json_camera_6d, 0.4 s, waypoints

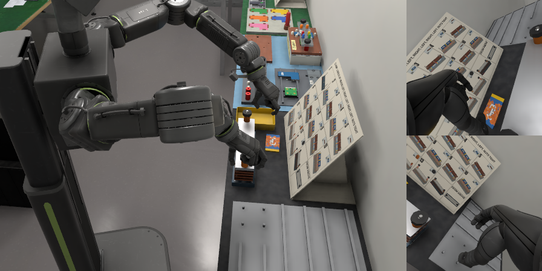R 115 75 1053, 1 78 63, 99 7 -10, 55, tips 12 5 104, 20 73 106, 5 73 105, -9 34 55, -18 33 50. L 207 -81 1303, 1 78 63, -77 -40 50, 31, tips 13 -10 93, 13 -70 95, 5 -37 62, -8 -34 55, -18 -33 50. Base. Camera 899, -1 -78 -63
{"right": {"position": [0.115, 0.075, 1.053], "rotation": [0.117, -0.628, 0.770, 0.993, 0.066, -0.097], "gripper": 0.055, "thumb": [0.012, 0.005, 0.104], "index": [0.020, 0.073, 0.106], "middle": [0.005, 0.073, 0.105], "ring": [-0.009, 0.034, 0.055], "little": [-0.018, 0.033, 0.050]}, "left": {"position": [0.207, -0.081, 1.303], "rotation": [-0.635, 0.490, -0.597, -0.772, -0.395, 0.497], "gripper": 0.031, "thumb": [0.013, -0.010, 0.093], "index": [0.013, -0.070, 0.095], "middle": [0.005, -0.037, 0.062], "ring": [-0.008, -0.034, 0.055], "little": [-0.018, -0.033, 0.050]}, "base": [0.000, 0.000, 0.000]}

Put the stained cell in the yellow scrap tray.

{"right": {"position": [0.110, 0.087, 1.018], "rotation": [-0.125, -0.626, 0.770, 0.992, -0.086, 0.091], "gripper": 0.056, "thumb": [0.012, 0.005, 0.104], "index": [0.020, 0.073, 0.106], "middle": [0.005, 0.073, 0.105], "ring": [-0.009, 0.034, 0.055], "little": [-0.018, 0.033, 0.050]}, "left": {"position": [0.233, -0.062, 1.296], "rotation": [-0.313, 0.600, -0.736, -0.950, -0.190, 0.248], "gripper": 0.035, "thumb": [0.013, -0.007, 0.093], "index": [0.012, -0.072, 0.095], "middle": [0.005, -0.037, 0.063], "ring": [-0.009, -0.034, 0.055], "little": [-0.018, -0.033, 0.050]}, "base": [0.000, 0.000, -0.001]}
